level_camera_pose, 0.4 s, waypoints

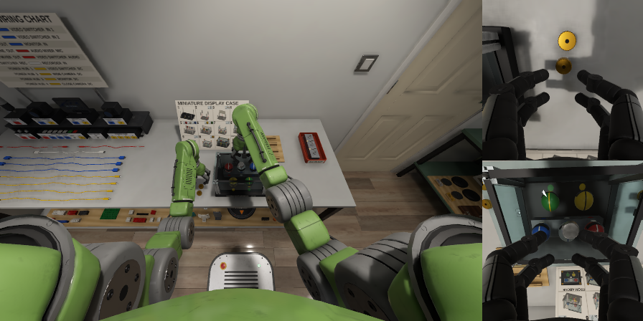R 14 618 445, 0 100 1, -100 0 0, 41, tips 18 -28 146, 18 29 147, -18 21 145, -18 -20 144. L -218 764 407, 0 100 0, -100 0 1, 37, tips 19 27 146, 18 -26 146, -18 -27 146, -18 27 147. Base. Head 0 55. Camera 820, 0 82 57, 100 0 0
R504654361500600501400500500041t500500500i500500500m500500500r500500500 L445691352500600500400500501037t500500500i500500500m500500500r500500500 B500500500 E500500

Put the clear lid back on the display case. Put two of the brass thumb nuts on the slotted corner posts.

R542655357500600501400500500045t500499500i500502500m500508502r500491502 L446691352500600500400500501037t500499500 E499500
